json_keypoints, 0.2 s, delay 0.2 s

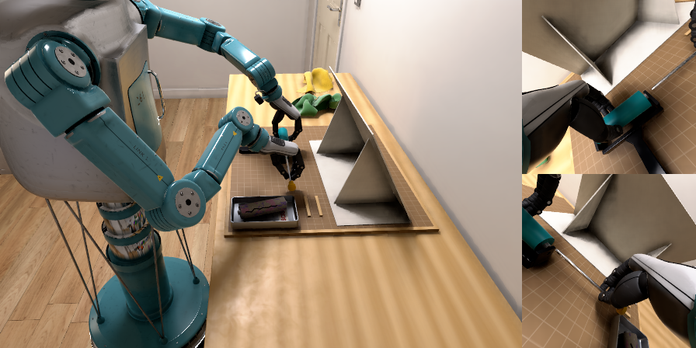R 496 -27 60, 21 -2 -98, 98 0 21, 1, tips 16 39 124, 22 55 126, 4 55 125. L 505 181 60, -14 -5 -99, -99 4 14, 29, tips 15 -24 124, 21 -68 125, 4 -68 125. Camera 368 -809 638, 5 81 -59, 100 -6 0
{"right": {"points": [470.9, -23.6, 177.5, 485.7, -26.5, 58.0, 506.6, -26.5, 62.5], "thumb": [16.0, 38.8, 124.3], "index": [22.0, 55.0, 125.8], "middle": [4.0, 55.3, 125.4]}, "left": {"points": [522.2, 186.1, 179.1, 481.4, 181.6, 63.8, 529.4, 179.6, 57.1], "thumb": [15.4, -24.4, 124.2], "index": [20.5, -67.5, 125.1], "middle": [4.4, -68.4, 125.0]}}

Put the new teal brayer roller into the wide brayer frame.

{"right": {"points": [470.5, -23.0, 161.9, 486.2, -26.5, 42.5, 506.1, -26.6, 46.9], "thumb": [17.2, 50.6, 120.4], "index": [21.2, 48.4, 123.5], "middle": [4.5, 51.2, 123.3]}, "left": {"points": [522.9, 194.2, 166.5, 489.0, 183.1, 50.7, 522.4, 181.4, 46.0], "thumb": [17.2, -46.2, 117.7], "index": [20.1, -54.7, 121.5], "middle": [4.7, -61.3, 122.6]}}
